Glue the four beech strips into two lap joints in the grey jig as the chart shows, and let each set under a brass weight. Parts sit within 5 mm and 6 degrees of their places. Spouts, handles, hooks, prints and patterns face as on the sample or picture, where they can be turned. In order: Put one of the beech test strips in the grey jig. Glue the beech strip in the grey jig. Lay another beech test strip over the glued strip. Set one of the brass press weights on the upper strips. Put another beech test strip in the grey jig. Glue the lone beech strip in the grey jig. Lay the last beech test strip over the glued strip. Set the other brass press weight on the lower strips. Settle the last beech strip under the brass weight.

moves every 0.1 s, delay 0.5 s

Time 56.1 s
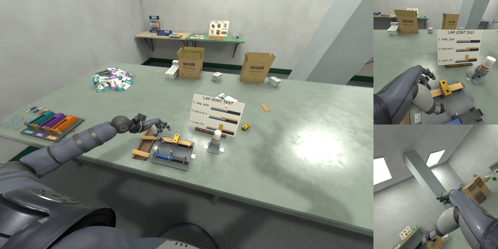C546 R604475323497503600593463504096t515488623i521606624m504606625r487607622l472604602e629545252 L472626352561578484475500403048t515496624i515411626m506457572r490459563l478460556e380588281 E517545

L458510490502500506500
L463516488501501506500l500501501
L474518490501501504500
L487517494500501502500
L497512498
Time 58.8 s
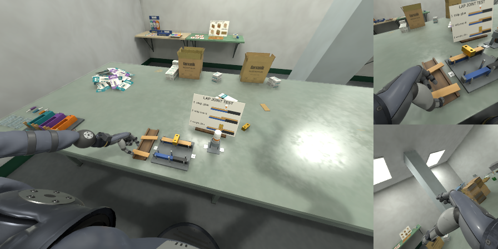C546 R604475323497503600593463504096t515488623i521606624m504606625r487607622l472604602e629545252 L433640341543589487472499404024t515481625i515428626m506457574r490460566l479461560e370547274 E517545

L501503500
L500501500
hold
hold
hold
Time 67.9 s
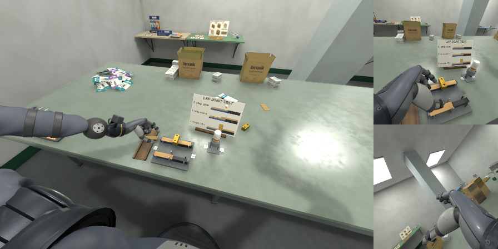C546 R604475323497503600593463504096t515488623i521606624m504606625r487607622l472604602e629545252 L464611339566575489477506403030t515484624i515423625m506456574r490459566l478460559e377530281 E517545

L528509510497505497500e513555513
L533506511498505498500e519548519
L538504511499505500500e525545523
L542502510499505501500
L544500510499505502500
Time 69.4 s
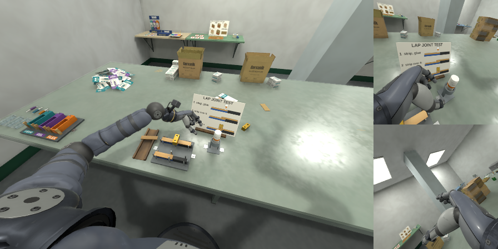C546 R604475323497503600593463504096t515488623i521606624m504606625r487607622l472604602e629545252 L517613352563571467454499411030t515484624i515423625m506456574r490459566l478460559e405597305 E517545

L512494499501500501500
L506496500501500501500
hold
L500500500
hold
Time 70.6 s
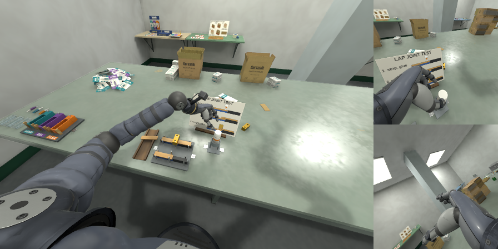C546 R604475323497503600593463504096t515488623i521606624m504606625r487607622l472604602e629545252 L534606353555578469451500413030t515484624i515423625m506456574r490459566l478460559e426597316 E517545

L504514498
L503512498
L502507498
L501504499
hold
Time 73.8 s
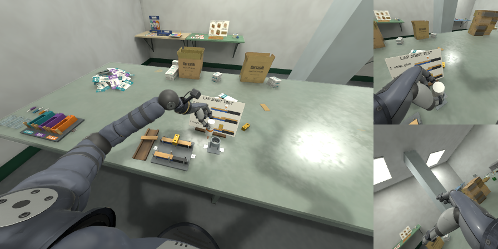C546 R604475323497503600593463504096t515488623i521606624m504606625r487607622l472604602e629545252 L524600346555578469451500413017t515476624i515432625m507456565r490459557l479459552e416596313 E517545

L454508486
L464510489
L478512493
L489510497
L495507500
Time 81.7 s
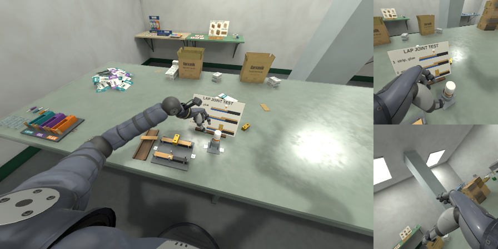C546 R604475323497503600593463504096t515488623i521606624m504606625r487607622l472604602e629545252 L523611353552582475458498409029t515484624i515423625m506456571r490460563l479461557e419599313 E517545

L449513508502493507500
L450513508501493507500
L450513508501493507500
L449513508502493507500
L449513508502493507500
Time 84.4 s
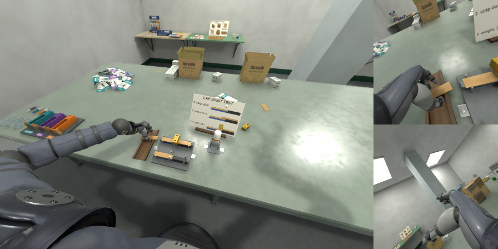C546 R604475323497503600593463504096t515488623i521606624m504606625r487607622l472604602e629545252 L447646366526597498496499400022t515479624i515428625m506457574r490460566l479461559e379581285 E517545

Lt500494500i500506500
L500500500
Lt500494500i500507500
Lt500495500i500507500
Lt500495500i500507500
Lt500499499i500504499
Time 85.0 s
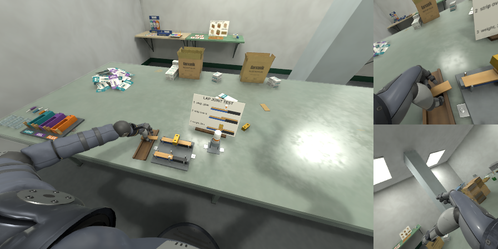C546 R604475323497503600593463504096t515488623i521606624m504606625r487607622l472604602e629545252 L447648366526597499496500400022t515479625i516427626m506457574r490460566l479461560e379582285 E517545

Lt500494498i501508497m500500499r500500499l500500499
Lt501488496i502513495m500500497r500500497l500500497
Lt501484495i502514495l501500497
Li502513496m500500497r500500497
L500495500t501485496m500500497r500500497l501499498
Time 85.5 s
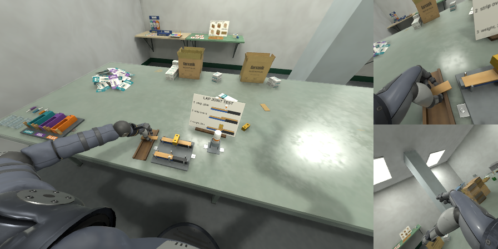C546 R604475323497503600593463504096t515488623i521606624m504606625r487607622l472604602e629545252 L447648366526597499496500400012t515472625i515435627m506457574r490460566l479461560e379582285 E517545

L500486500m500500497l501500498
L502477499i502514496m500500497r500500497l500500498
L505470496500501500500m500500497r500500497l500500498
L512469490500502500500
L521474482500503500500m500500497r500499497l500499498
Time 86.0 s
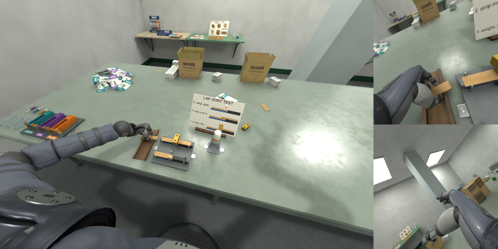C546 R604475323497503600593463504096t515488623i521606624m504606625r487607622l472604602e629545252 L447648366526597499496500400010t515472624i516437625m506456571r490460563l479461557e379582285 E517545

L529481476500504500500e501498503
L536488471499505500500e504504506
L540494467499505500500m500499498r499499499l500499499
L541498466500505500500
L541499466500506500500
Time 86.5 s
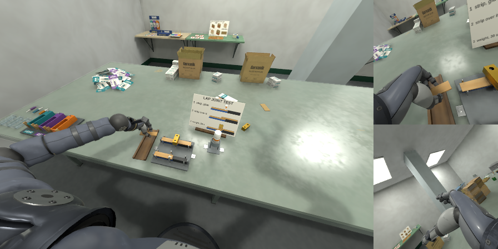C546 R604475323497503600593463504096t515488623i521606624m504606625r487607622l472604602e629545252 L450636364526597499495500400010t515472624i516437626m507456567r490460559l479460554e378577285 E517545

L541499466500506500500t502486496r500498499
L539501467500505500500
L536504470499505500500
L528506476499504500500
L518509485500503500500
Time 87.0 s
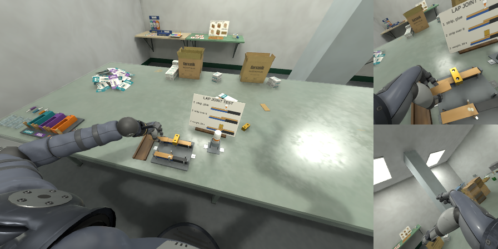C546 R604475323497503600593463504096t515488623i521606624m504606625r487607622l472604602e629545252 L469630348525597496486500401011t515472624i516437626m507455563r490459557l478459552e381581288 E517545

L510509492
L504506497
L500503499
hold
L500500500
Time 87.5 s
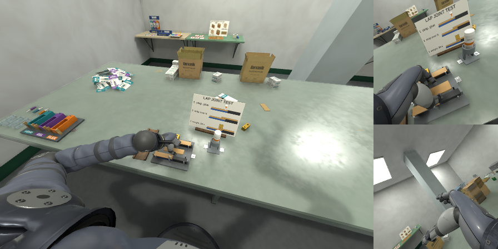C546 R604475323497503600593463504096t515488623i521606624m504606625r487607622l472604602e629545252 L489631331525597494477500403011t515472624i516437626m507455563r490457556l478458551e392596293 E517545

hold
hold
hold
L499504500501499500500
L499509499502498501500
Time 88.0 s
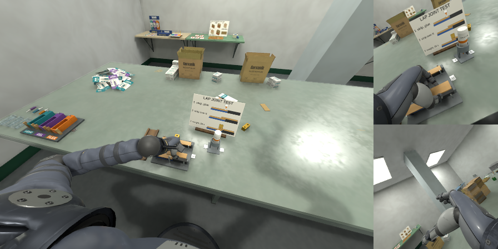C546 R604475323497503600593463504096t515488623i521606624m504606625r487607622l472604602e629545252 L492634329525597493475500403011t515472624i516437626m507455563r490457556l478458551e394599293 E517545

L500512499
L500514500
L500514500
L500512499
L500508500
L500505500
L500502500
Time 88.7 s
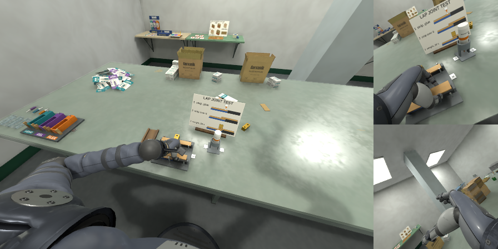C546 R604475323497503600593463504096t515488623i521606624m504606625r487607622l472604602e629545252 L491638329524597496477501403011t515472624i516437626m507455563r490457556l478458551e395601291 E517545

hold
hold
Rm500499500
Ri498500500m500485500r500492501l500499501
Ri496500500m500453485r500462496l502480507
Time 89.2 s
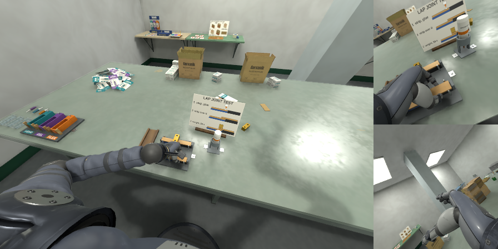C546 R604475323497503600593463504096t515488623i521606624m504606625r487607622l472604602e629545252 L491643329524597496477501403011t515472624i516437626m507455563r490457556l478458551e395602290 E517545

Ri495500500m501445465r502437471l505448498
Rm502458453r502446450l507437471
Ri498500500m502482464r502473451l505458452
Rr501495473l502486464
Rl500501482
Rr500501497l500501496
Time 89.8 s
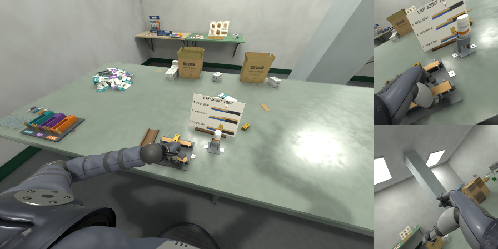C546 R604475323497503600593463504086t515488623i518605624m504573619r487581621l473592607e629545252 L491643329524597496477501403011t515472624i516437626m507455563r490457556l478458551e395602290 E517545

R500504502499500500500t500508501i500492501l501501496 Lt501493499i501507498
R500513505498499500500t500512501i500489501 L500499500t500499500i500501500
R500525510496498500500t500513501 Lt500501500i500498500
R501536514494497500500t500506500i500494500 Lt500502500i500497500
R501544517493496501500t500503501i500495501e507523489 L500496500t500504500i500497500
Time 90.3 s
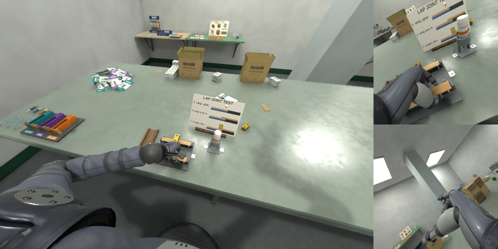C546 R604475323497503600593463504072t515488623i516605624m506543575r490540568l478539562e629545252 L491643329524597496477501403011t515472624i516437626m507455563r490457556l478458551e395602290 E517545

R501548519492496501500t500509501i500489501m500500498r500500498l500500499e506522488 L500489500t500507500i500492500m500501503r500501502l500501502
R500550520492496500500t500502500i500499500m500500499r501500500l500499500e505522488 L498480502t500505500m500500506r500503503l500502504
R500550520492496500500l500500501e505521487 L496473505500499499500m500500506r500502506l500501503
R500550520491495501500m500500501r500500501l500500501 L492472511500498497500i499499499m500500506r500501503l501502503
R501549520491495501500 L487475519499497495500m500501505r500500502l501502503e485477503
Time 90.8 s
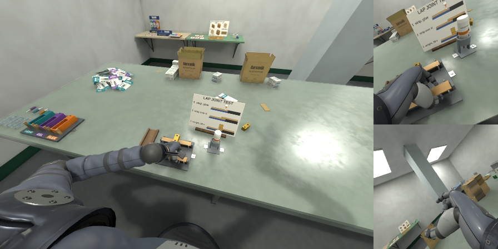C546 R604488328494510599593464509052t515501624i516593625m506543575r490540566l479539560e630551250 L491643329524597495477501403014t515474624i516434626m507455563r490457556l478458551e395602290 E517545

R500549520492496500500 L481478526499496493500m500501504r500500502l501501503
R500549520492496500500 L476482533499495492500m500500502
R500549520491496501500e501514493 L473486537499494491500m500500501r500500502
R500550520491496501500 L471488539499494490500r500500502l500500502
R501549519492496500500 L473490537499494490500r500500502
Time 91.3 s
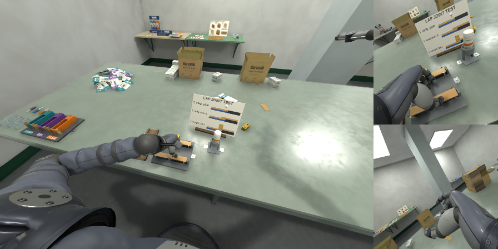C546 R604517339485525596592468523049t515503625i516591625m506543574r490540566l479539560e633563244 L489630332527596496479502402023t515479624i515427625m507456571r490460561l478461556e393598292 E517545

R501549520492496500500 L477492533499494492500r500500502
R501550520491496500500e496512502 L482494525500496494500
R500550520491495501500e496510503 L488496517500497496500r500500501
R500549520492495501500e495511505 L492498510500498497500
R500549520492496500500e493512508 L496499505
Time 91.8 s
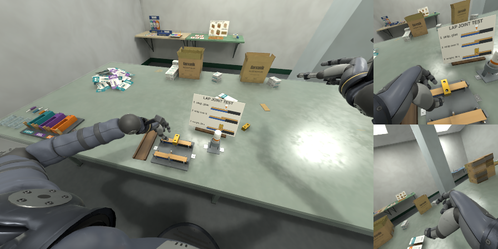C546 R604544350477540589590473535049t515503625i516591625m506543574r490540566l479539560e633571241 L476621352543590497490502401023t515480624i515427625m507457574r490460564l479461559e382583289 E517545

R500549520492496500500e492511510
R501550520492496500500e492511510 L500500500
R501550520492496500500e491511512
R501549520492496501500e489510514
R500549520492496501500e488509516
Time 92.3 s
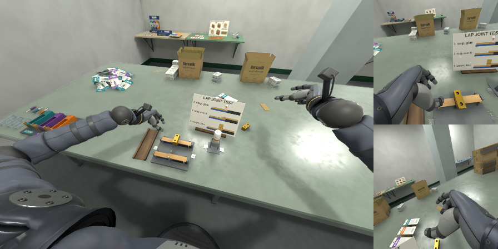C546 R604573361470553579586480546049t515503625i516591625m506543574r490540566l479539560e630579242 L468619362551586499496502400023t515480624i515427625m507457574r490460566l478461560e379578287 E517545

R500550520491496500500e487508518
R500549520492496500500e485508520
R499549520493497500500e483508521
R499548519493497500500
R498545518494497500500
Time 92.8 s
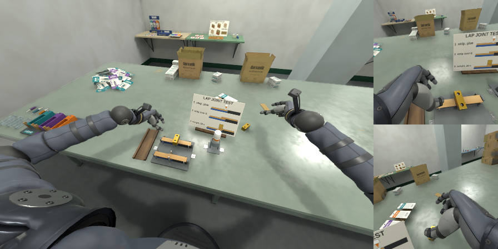C546 R604601372463564567582489556049t515503625i516591625m506543574r490540566l479539560e625585248 L468619362551586500496502400023t515480624i515427625m507457574r490460566l478461560e379578287 E517545

R497536514496498500500
R497526509
R498515505499500500500
R499508502
R500503501
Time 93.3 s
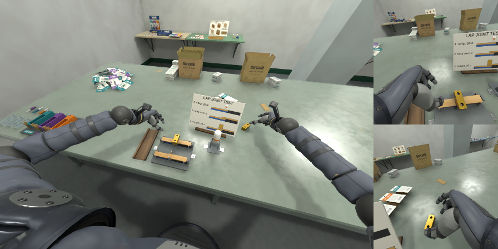C546 R603628382458573554578498563049t515503625i516591625m506543574r490540566l479539560e617589259 L468619362551586500496502400023t515480624i515427625m507457574r490460566l478461560e379578287 E517545

hold
hold
hold
R499506501
R497513503
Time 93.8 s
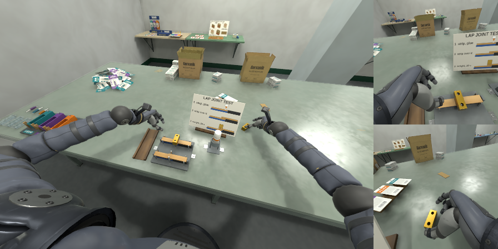C546 R602639386457574551577500564049t515503625i516591625m506543574r490540566l479539560e610592266 L468619362551586500496502400023t515480624i515427625m507457574r490460566l478461560e379578287 E517545

R496515504
R497514504500501500500
R497512503
R497510503
R498507502
R500504501
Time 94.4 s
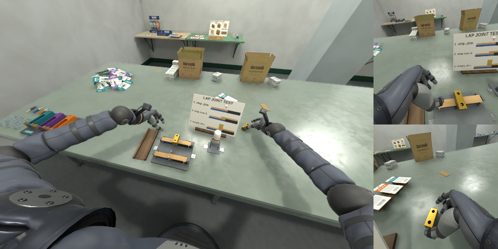C546 R601643387457574552577500564049t515503625i516591625m506543574r490540566l479539560e607593267 L468619362551586500496502400023t515480624i515427625m507457574r490460566l478461560e379578287 E517545

hold
hold
hold
Rt500504500i500494500
hold
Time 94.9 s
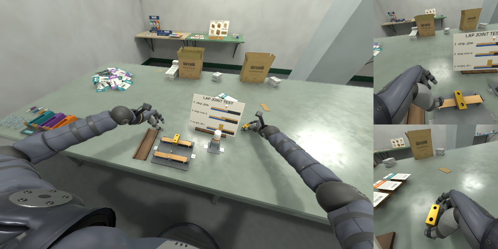C546 R600648388458574552578500563049t515503625i516591625m506543574r490540566l479539560e603596269 L468619362551586500496502400023t515480624i515427625m507457574r490460566l478461560e379578287 E517545

Rt500504500i500494500
Rt499504500i499494500
Rt499504500i499494500
Rt500504500i500495500
Rt500503500i500501500
Ri501496500
Rt501513499i501485498m500500497r500500498l500500498
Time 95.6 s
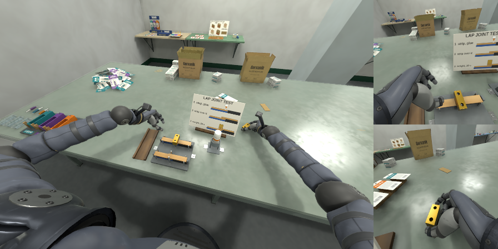C546 R600649389458574552578500563042t515507625i516585625m506543574r490540566l479539560e603596269 L468619362551586500496502400023t515480624i515427625m507457574r490460566l478461560e379578287 E517545

Rt502522497i502476496r500500497l501500497
R500495500t502526496i502475495m500500497
R499486500t502528495i503474494m500500497r500500497l501501497
R499474500i503473494m500500497r500500497e512489497
R500465499m500500497l501500498
R500461497m500500497r500500497l500500498
R498461496500499500500
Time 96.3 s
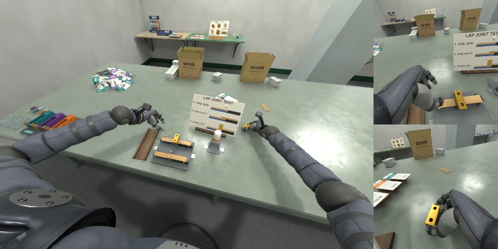C546 R600649389458574552578500563035t515511624i515579625m506544572r490540564l479539558e603596269 L468619362551586500496502400023t515480624i515427625m507457574r490460566l478461560e379578287 E517545

R495463493m500500497r500501497l500500498
R492464490500498500500
R488465483500497500500m500500497r500501498l500501498e517488488
R483464476501496500500e520487483
R478467469501495500500
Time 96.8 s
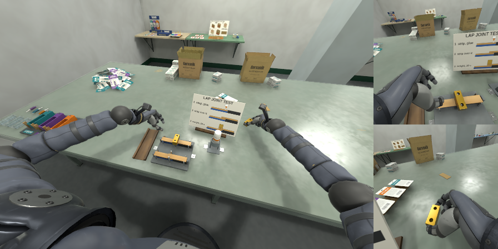C546 R599635388458574552578500563034t514512624i514579625m506544568r490540560l479540555e609591268 L468619362551586500496502400023t515480624i515427625m507457574r490460566l478461560e379578287 E517545

R474473463500494500500m500501499r499501499l500501499
R470479461499493501500
R465483463499493501500
R460488466500492500500e507498489
R457493470500492500500e504499494
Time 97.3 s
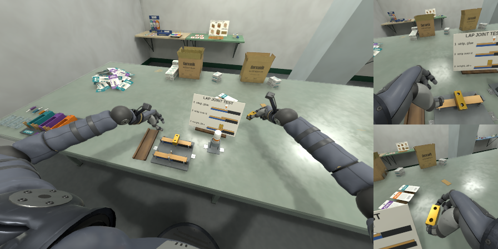C546 R594615380456574551575499566034t514512624i514579625m506544564r490541557l478541552e617585261 L468619362551586499496502400023t515480624i515427625m507457574r490460566l478461560e379578287 E517545

R454497474500492500500e499503500
R451500477500492500500e494507506
R450503479500492501500e491509509
R450504481500492501500
R450506483499492500500
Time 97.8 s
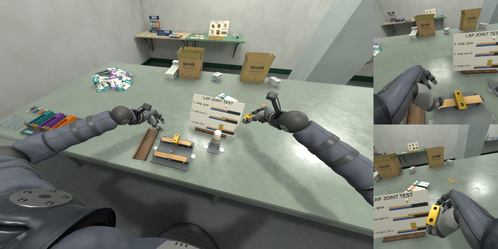C546 R576604361450574545567499575035t514512624i514579625m506545563r490542556l478542551e624583252 L468619362551586500496502400023t515480624i515427625m507457574r490460566l478461560e379578287 E517545

R449507485499492500500
R449508487500492500500e479512519
R449509488500493500500e477511520
R449509488500493500500e474513519
R449510488500492500500e472513518
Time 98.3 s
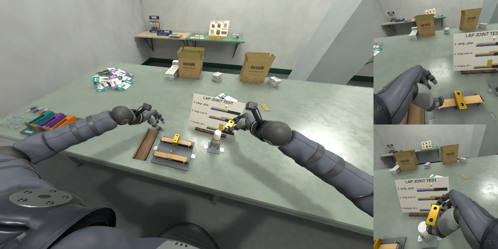C546 R549605348444574538555499583035t514512624i514579625m506545563r490542556l478542551e621587255 L468619362551586500496502400023t515480624i515427625m507457574r490460566l478461560e379578287 E517545

R449511488500492501500e470512518
R450510489500493501500e469511517
R450511489500493500500e467511515
R451515489500493500500e466512512
R456521489500494500500e469514507
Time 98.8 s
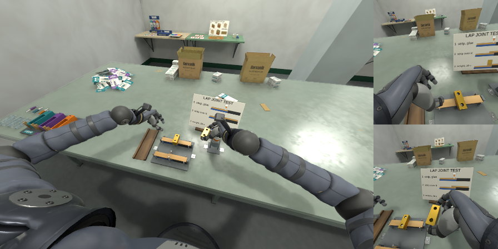C546 R521610340440574529543500590035t514512624i514579625m506545563r490542556l478542551e608594266 L468619362551586500496502400023t515480624i515427625m507457574r490460566l478461560e379578287 E517545

R465527491500495500500e475515502
R477527494500496500500e483514497
R489522497e492510495
R497514498e497506496
R500508499e500503497
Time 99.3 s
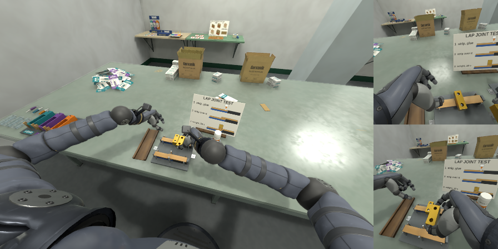C546 R493617334436574520530500596035t514512624i514579625m506545563r490542556l478542551e590601274 L468619362551586500496502400023t515480624i515427625m507457574r490460566l478461560e379578287 E517545

Re500501499
hold
hold
hold
hold
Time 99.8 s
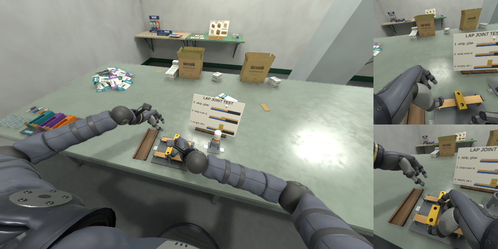C546 R481630331435574516524500597035t514512624i514579625m506545563r490542556l478542551e582607273 L468619362551586500496502400023t515480624i515427625m507457574r490460566l478461560e379578287 E517545

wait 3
R501500500
R501503500501500501500
R500505499
R500505499500500501500
R500504500
R500505500
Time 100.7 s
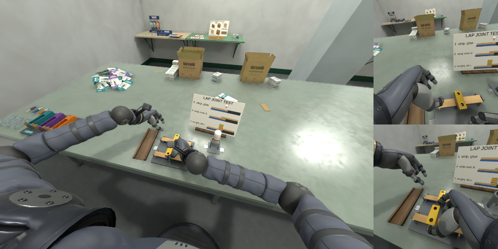C546 R481631331435574516524500597035t514512624i514579625m506545563r490542556l478542551e582607273 L468619362551586500496502400023t515480624i515427625m507457574r490460566l478461560e379578287 E517545

R500505500
R500505500
R500504500
R501504499
R501504499
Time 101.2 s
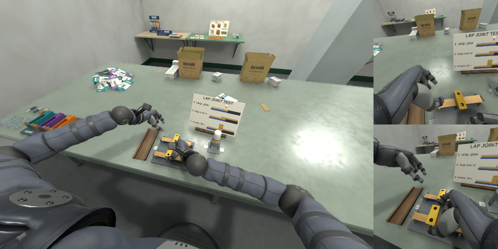C546 R481634331434573517524500597035t514512624i514579625m506545563r490542556l478542551e582609272 L468619362551586500496502400023t515480624i515427625m507457574r490460566l478461560e379578287 E517545

R501504500
R500503500
hold
R500500499t501527495i504473494r500501499
hold
